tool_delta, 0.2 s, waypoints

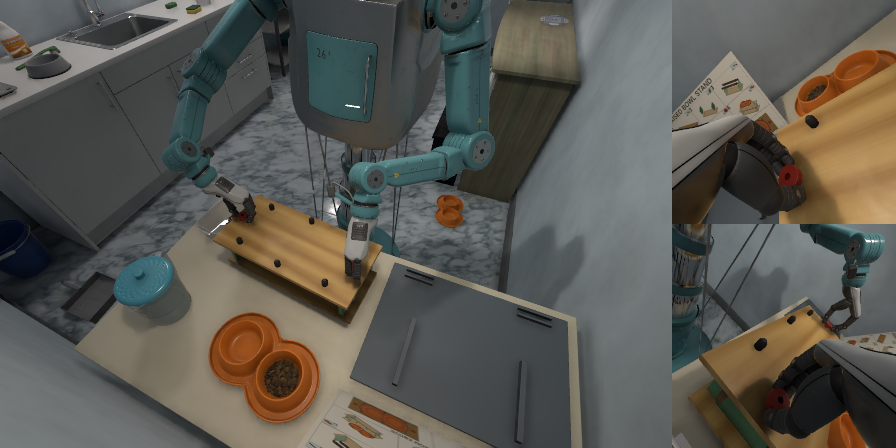R -284 640 590, -1 100 0, 94 1 -33, 22, tips 14 26 124, 22 63 126, 4 64 126. L 25 640 411, 1 100 0, 17 0 99, 25, tips 16 -25 124, 21 -64 125, 4 -64 125. Base. Camera 787, -2 76 65, 100 3 0

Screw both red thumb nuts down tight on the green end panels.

R500500501500499552484t503523493i499485495m500493497 L500502501499500552482t501481495i500508497m501507497 B500500500
